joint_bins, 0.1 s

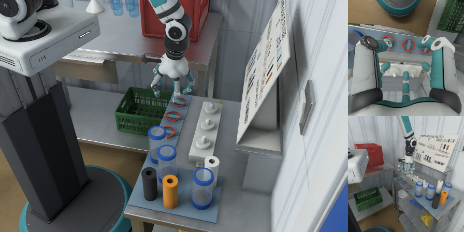R joints -25 36 114 11 37 -47, 453 213 163, -15 6 -99, 45 89 -2, 86, tips 0 -52 146, 48 -16 146, 30 41 146, -29 41 146, -48 -16 146. Torso joints 865. Base. Camera 920 -559 807, -39 66 -65, 86 50 -1

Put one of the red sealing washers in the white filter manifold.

115 130 127 120 121 132 141 128 128 128 128 128 128 128 128 128 128 128 128 128 128 128 128 128 128 128
